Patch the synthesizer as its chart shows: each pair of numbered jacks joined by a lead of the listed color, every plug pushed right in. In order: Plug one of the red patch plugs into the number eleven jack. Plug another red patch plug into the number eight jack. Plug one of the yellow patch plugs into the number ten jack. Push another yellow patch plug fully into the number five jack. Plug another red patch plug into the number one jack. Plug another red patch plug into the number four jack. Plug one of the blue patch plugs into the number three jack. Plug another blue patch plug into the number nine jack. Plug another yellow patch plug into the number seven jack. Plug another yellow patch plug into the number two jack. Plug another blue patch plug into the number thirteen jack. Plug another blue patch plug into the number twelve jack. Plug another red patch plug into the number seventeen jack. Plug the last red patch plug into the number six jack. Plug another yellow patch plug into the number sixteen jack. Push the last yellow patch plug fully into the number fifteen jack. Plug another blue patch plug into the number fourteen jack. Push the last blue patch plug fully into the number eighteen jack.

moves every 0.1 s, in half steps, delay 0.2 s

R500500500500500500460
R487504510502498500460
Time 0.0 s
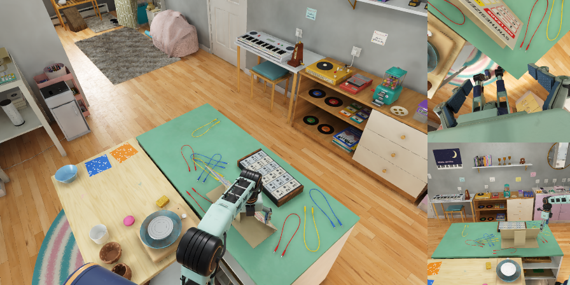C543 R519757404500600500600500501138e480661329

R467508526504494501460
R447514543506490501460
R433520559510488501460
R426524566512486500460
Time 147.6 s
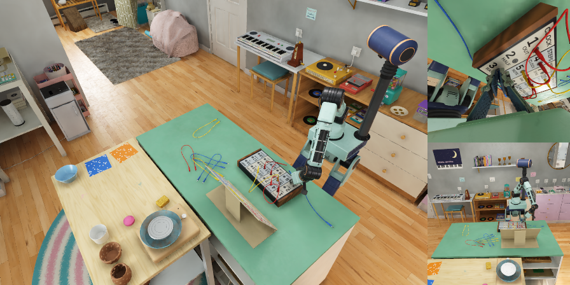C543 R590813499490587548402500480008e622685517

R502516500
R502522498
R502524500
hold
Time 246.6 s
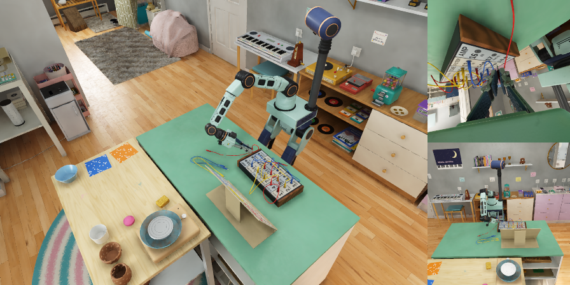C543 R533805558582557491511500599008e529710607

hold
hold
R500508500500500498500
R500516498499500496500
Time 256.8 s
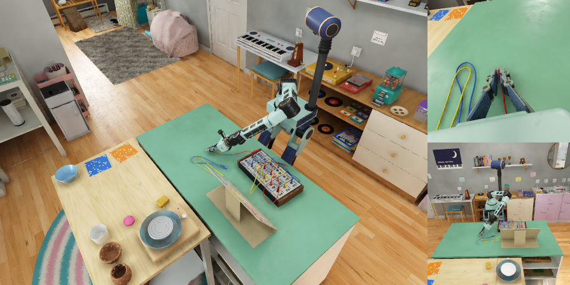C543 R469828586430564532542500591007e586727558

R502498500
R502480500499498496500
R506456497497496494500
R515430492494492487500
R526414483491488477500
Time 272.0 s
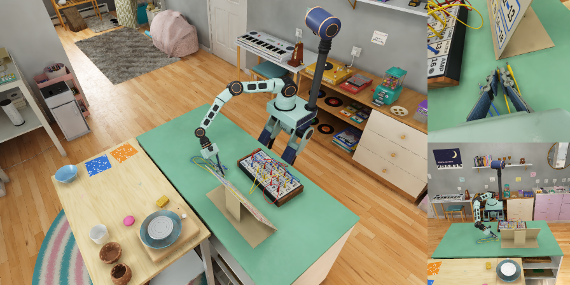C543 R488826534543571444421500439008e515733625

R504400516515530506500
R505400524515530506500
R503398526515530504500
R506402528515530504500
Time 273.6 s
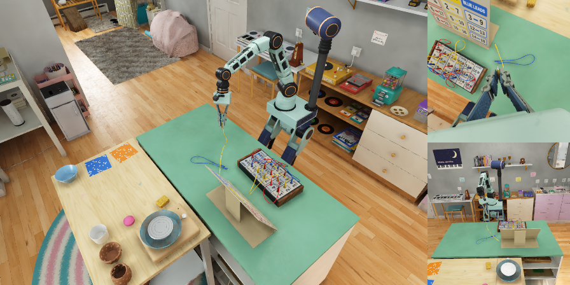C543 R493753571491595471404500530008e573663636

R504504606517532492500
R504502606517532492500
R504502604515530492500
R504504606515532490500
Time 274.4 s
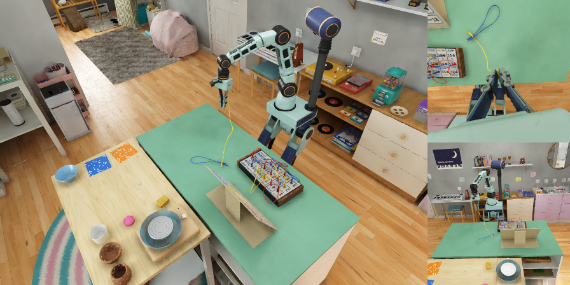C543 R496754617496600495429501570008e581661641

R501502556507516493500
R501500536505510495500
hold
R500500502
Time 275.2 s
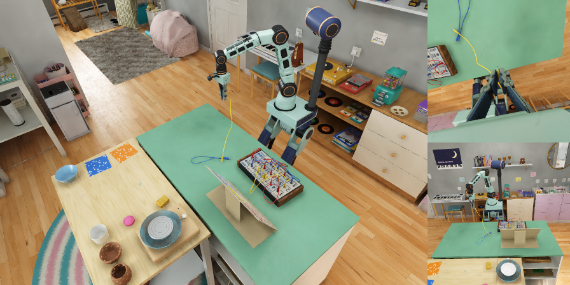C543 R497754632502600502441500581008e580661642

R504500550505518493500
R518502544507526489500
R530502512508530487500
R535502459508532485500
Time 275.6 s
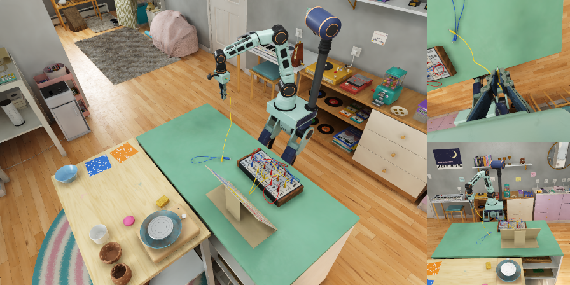C543 R498754637504600503446500584008e579661643

R532502417508532485500
R527504398506532483500
R526502394504534483500
R529502395502534484500
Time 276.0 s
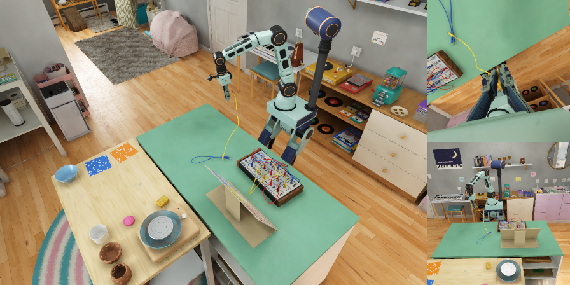C543 R504755631516599506467500595008e577662641

R529502397502534482500
R529502397500534482500
R527504398500534482500
R529502399498534484500
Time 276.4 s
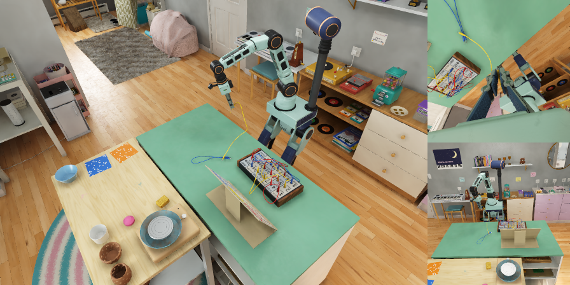C543 R509755608529596503492499600008e569665635

R529502399496534484500
R530502401496534484500
R531506399496534482500
R531518401494534483500
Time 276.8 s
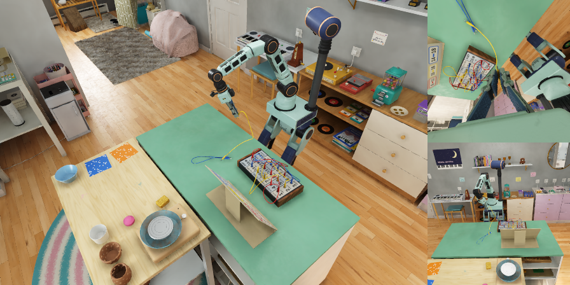C543 R515756586540591493517500599008e563669628

R528534408492534485500
R522560424490536485500
R517582447490534487500
R512598468490534487500
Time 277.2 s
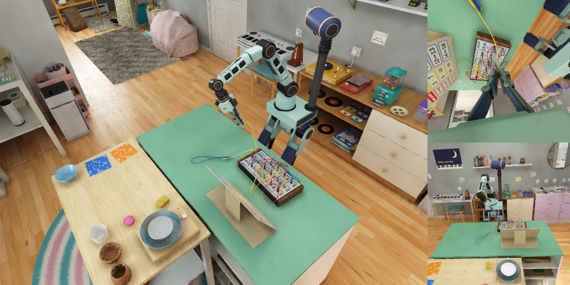C543 R522761562549584477544499590008e557673622

R508604483490534487500
R505606491489534489500
R503606496489532491500e455530514
R503596496491526493500e453532514
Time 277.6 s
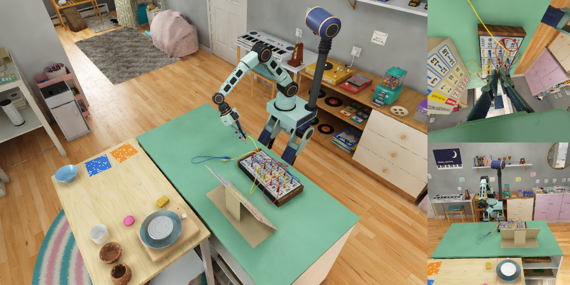C543 R524779555550578462562499578008e552677621

R504586498493520495500
R503566496496514499500
R502548498498508500500
R500524500
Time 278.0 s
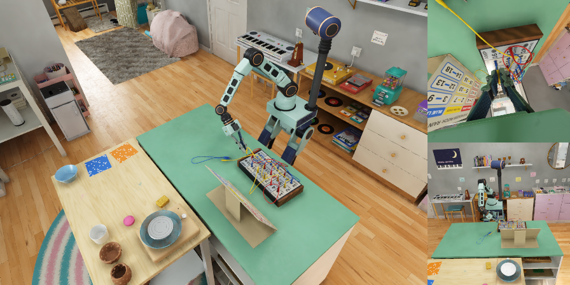C543 R525800554546571447576499565008e542685623

R500508500
hold
hold
R499506504498500498500
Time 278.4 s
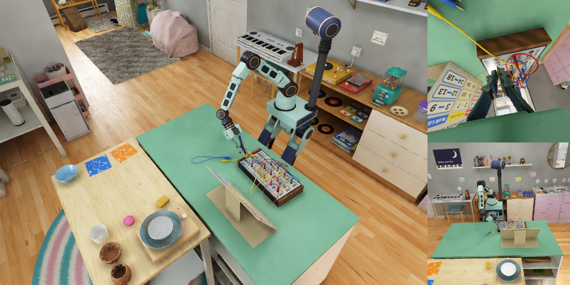C543 R525807553544571445578500562008e539688623

R497510506496500497500
R497512504
R498512500
R500510498
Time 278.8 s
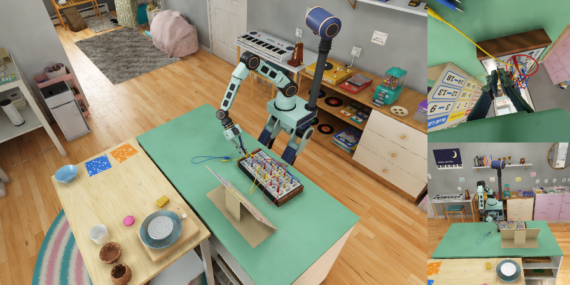C543 R525808554545569444578500562008e537689624

R500508500
R500508500
R500508500
R500510500
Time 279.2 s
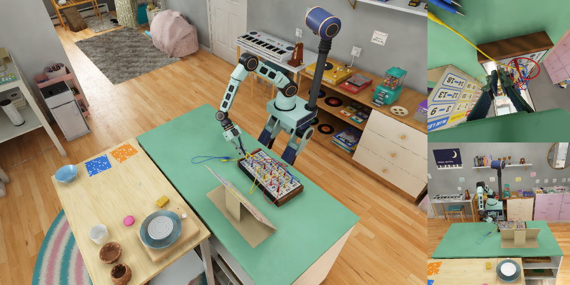C543 R525810554545569443578500562008e536691624

R500510500
hold
hold
hold
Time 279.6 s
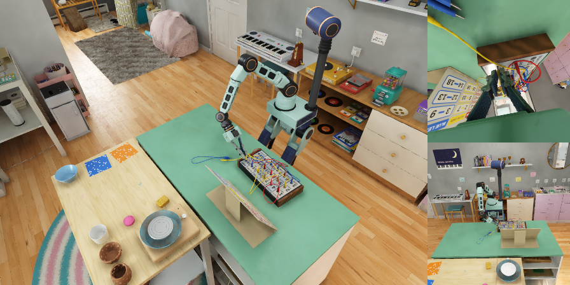C543 R525812554545569443578500562008e535692624

hold
R500500498513500510500
R502500498525500521500
R502500498532500526500
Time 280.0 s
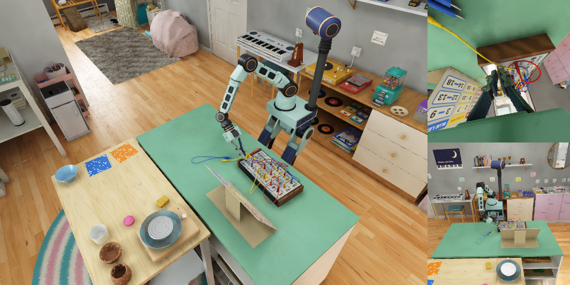C543 R525812554545570444578500562008e536691622

R500502502529500524500
R498506502518500516500
R498510502
R496510502502500502500
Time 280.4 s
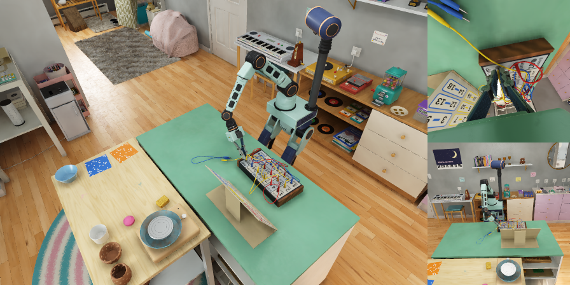C543 R525812553533585458578500562008e546684615

hold
R498504502
hold
R498506502
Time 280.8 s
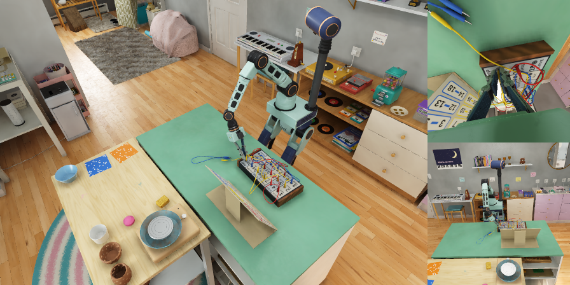C543 R525812553531587461578500562007e548683614

R498512502
R498520502
R498522502
R498522502
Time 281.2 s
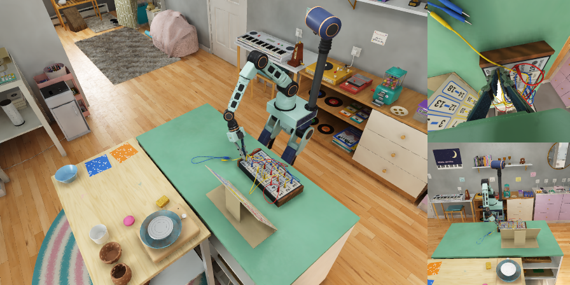C543 R525813553531586461578500562007e547683614

R500516500
hold
hold
R500510500
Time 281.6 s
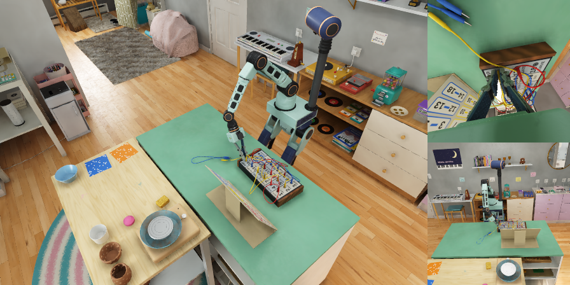C543 R525814553531586460578500562007e546684614

R500504500
R500500500
R500498500
R500496500
hold
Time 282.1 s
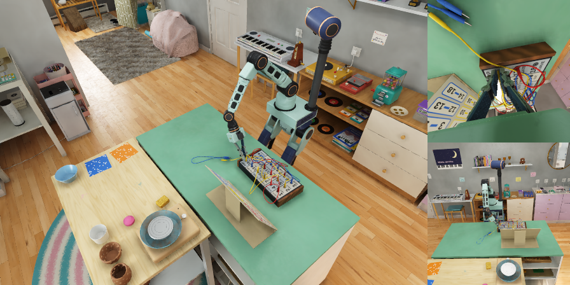C543 R525814553531587461578500562008e547684614

R500494500
hold
hold
hold
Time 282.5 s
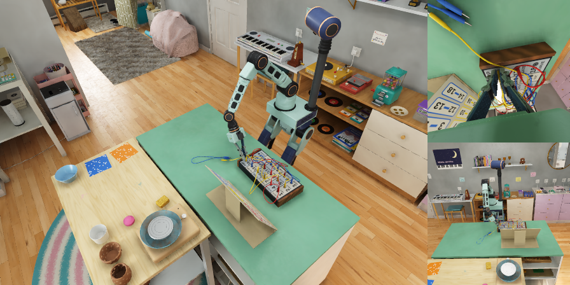C543 R525814553530587462578500562008e547684613

R500496502500500500511
hold
hold
hold
R496488502
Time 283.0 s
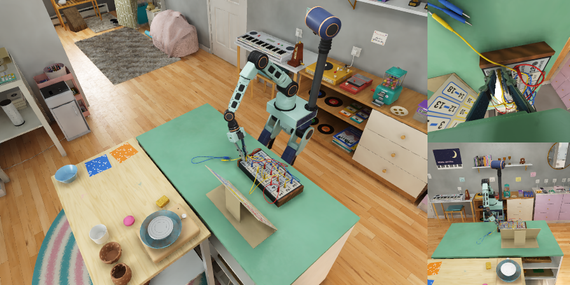C543 R525813553530587462578500562019e548683613

R493466509
R488440516504504503500
R484424518513508510500
R476422517522510515500
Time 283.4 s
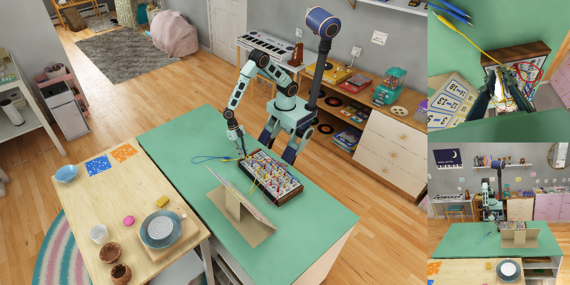C543 R524808555530588462579500562019e549681614

R464426517527512519500
R446444519527514519500
R432468521529514518500
R424490520528514516500
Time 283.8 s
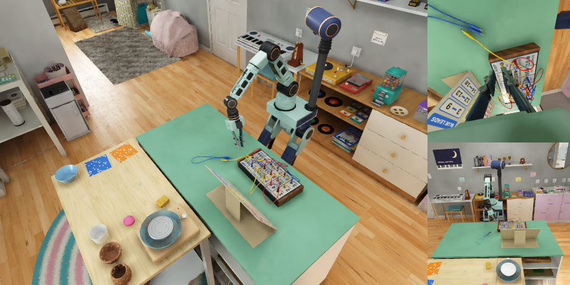C543 R516790560514596477585500553019e565671615

R422504520528514516500
R428524519530514516500
R441546514530514516500
R457566508530514516500
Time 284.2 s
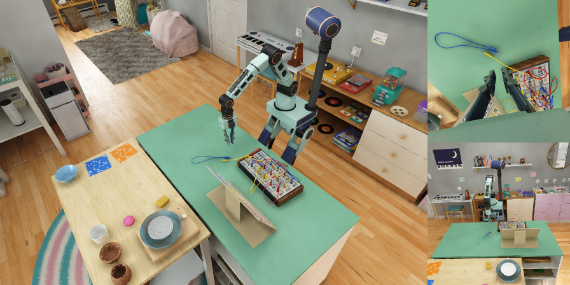C543 R502790564503600494589500545019e565674609

R471578506530514516500
R484578502528512514500
R492570499526512511500
R494560499521510509500
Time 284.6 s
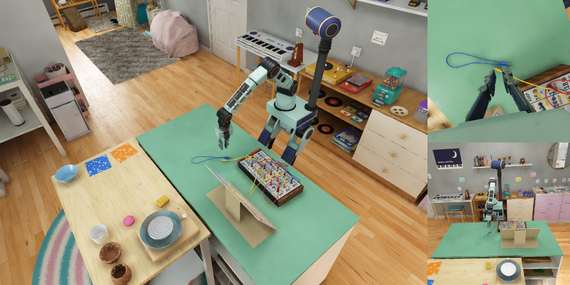C543 R493804566494598517594499535019e561685594

R496546499515506508500
R498528500509504505500
hold
R500504500
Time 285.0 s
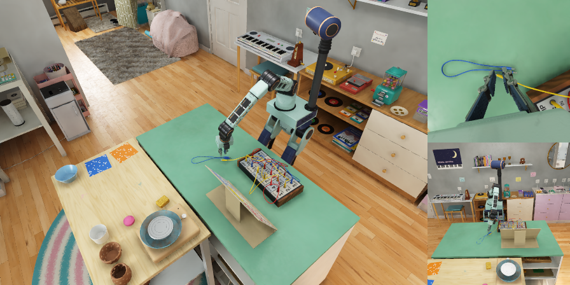C543 R492815566490594532596500529019e561698582

R500500500500500500500
hold
R500500500
R500500500500494500497
R498500500500486500500
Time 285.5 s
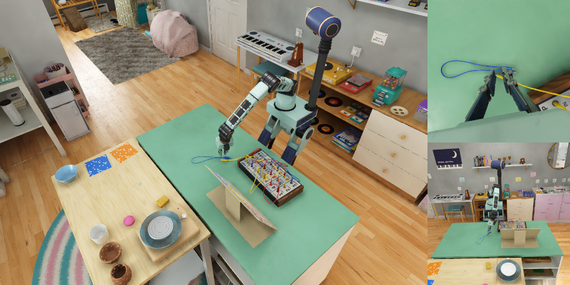C543 R492816566490594533596500529019e561699580

R496500499498478500500
R496500499498470498500
R496500501498464498500
R494500501498464498500
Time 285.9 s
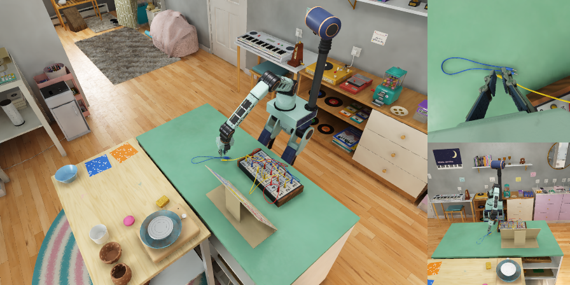C543 R491816566487594531593500538016e561698581

R494498499498464498500
R494498499498464498500
R496500499496464499500
R494500499498464498500
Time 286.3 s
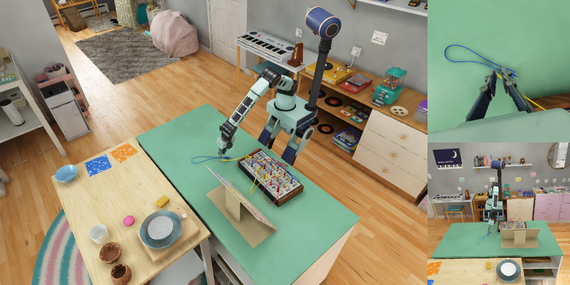C543 R490816566480595524577500564016e562693585

R494500499498464498500
R496500499498464498500
R496498499498466498500
R496498499500470498500
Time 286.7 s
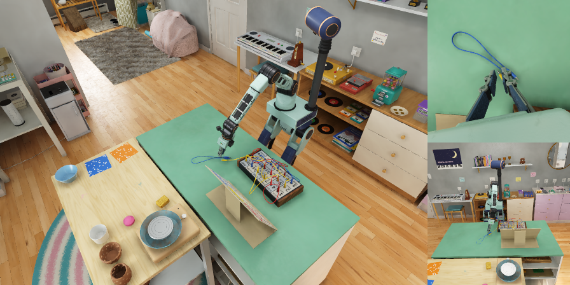C543 R489816566476595518560500580016e561690589

R496500499500476498500
R498500500500482498500
R498500500500488498500
hold
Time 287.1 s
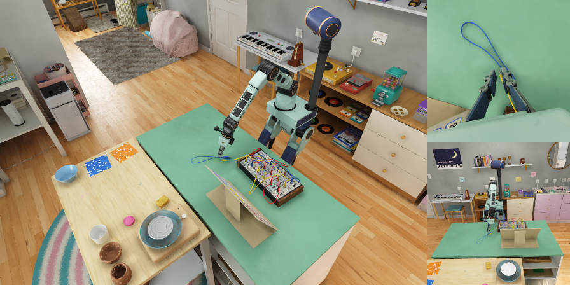C543 R488816565474596511538500592016e559687593

hold
hold
R509510495501498506500
R517520492504496512500
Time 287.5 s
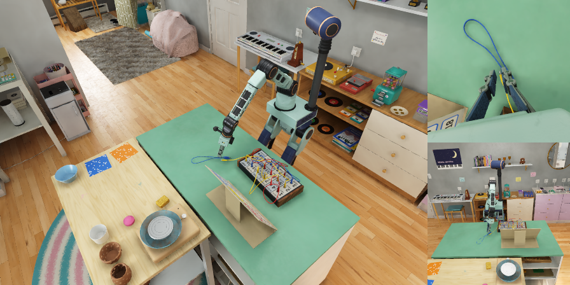C543 R488816565474596510535500594016e558687594

R523528489506494515500
R521530489506494517500
R515530494504494516500
R510526497504496512500
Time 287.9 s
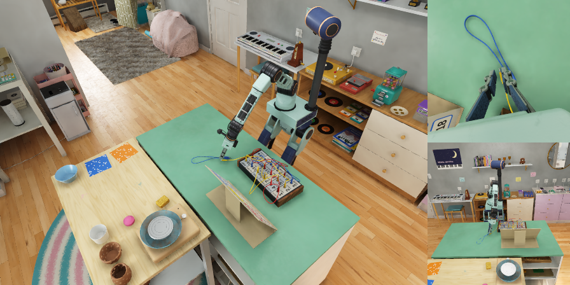C543 R492821563464593512531500595016e566690585

R504522499501498508500
R502520500
hold
R500504498
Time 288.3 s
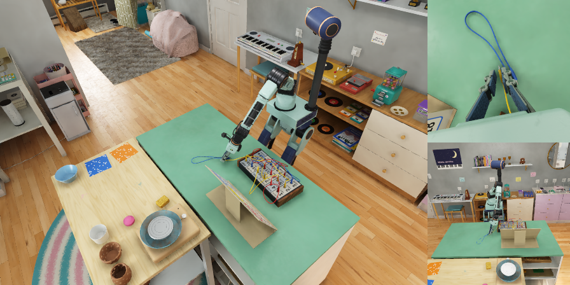C543 R493826563458590512529500596016e571693580

hold
hold
hold
R500500500500500500484
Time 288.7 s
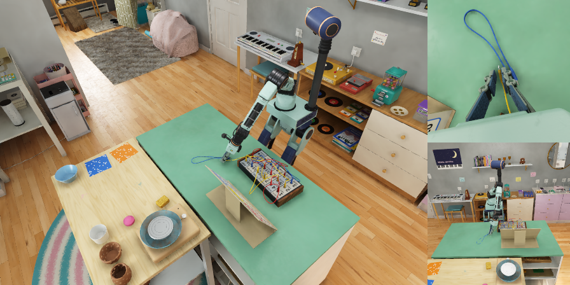C543 R493827562458590512529500596016e571694579

hold
hold
hold
hold
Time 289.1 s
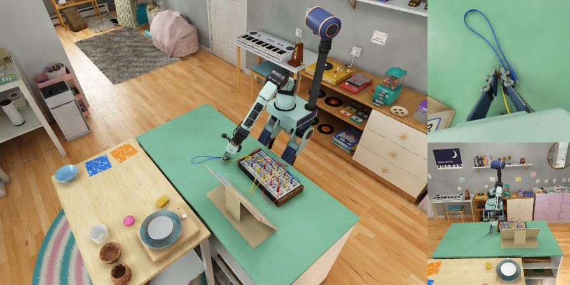C543 R493827562458590512529500596008e571694579

hold
hold
R500484500500500498500
R498462500499502496500e488470532
R498438502496508488500e471456558
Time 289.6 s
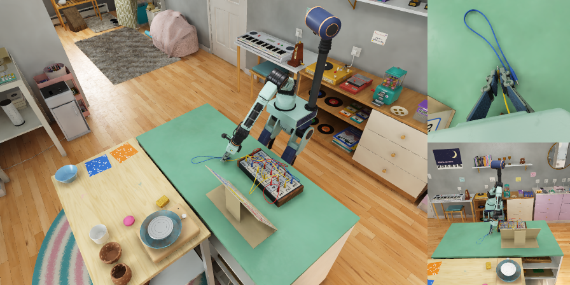C543 R493827562458590512529500596008e571694579

R496420502493516477500e458450578
R500408502490520469500
R508406501488520467500
R516408500486520470500
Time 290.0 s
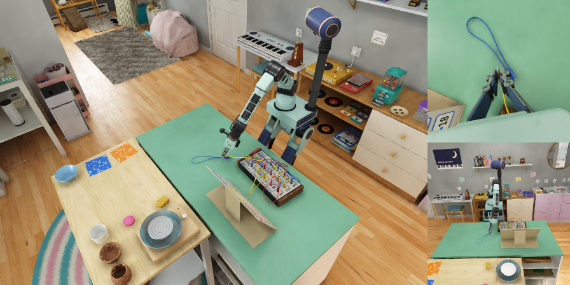C543 R493812563470595512537500593008e564683594

R520408499486520468500
R528412498486520468500
R538414497484520470500
R554428495482520470500
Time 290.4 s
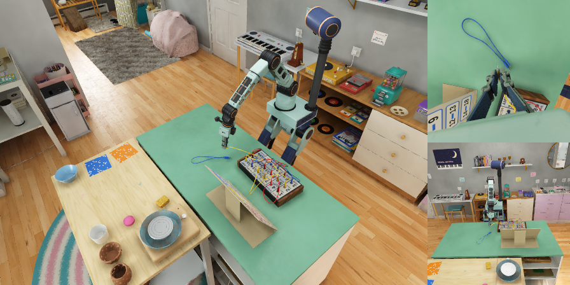C543 R495794563490599505549501587008e562678604

R568442493480520470500
R582464491480520470500
R590480492480520472500
R594494492479520475500
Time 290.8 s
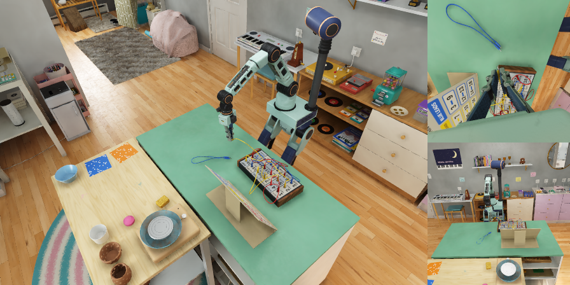C543 R506779562510599491561501579008e564672614

R597502489477520475500
R595508490477520475500
R597512489477522475500
R594524492475520477500
